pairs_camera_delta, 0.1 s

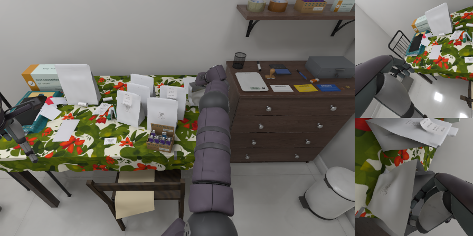R 181 -196 1171, 41 5 91, -90 -9 42, 1, tips 15 30 139, 15 54 140, 7 37 66, -10 37 57, -23 35 52. L -437 80 558, 0 72 70, 72 49 -50, 114, tips 15 24 137, 21 -109 141, 4 -109 141, -13 -110 136, -28 -111 118. Camera 837, 0 -72 -70

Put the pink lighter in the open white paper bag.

R: position x=+0 y=+0 z=+0 rotation rx=-0.1 ry=+0.0 rz=-0.1 grip=+3 thumb thumb_x=+0 thumb_y=-2 thumb_z=+0 index index_x=+0 index_y=+2 index_z=-1 middle middle_x=+0 middle_y=-1 middle_z=+1 ring ring_x=+0 ring_y=+0 ring_z=+0 little little_x=+0 little_y=+0 little_z=+0 | L: rotation rx=+0.1 ry=+0.0 rz=+0.0
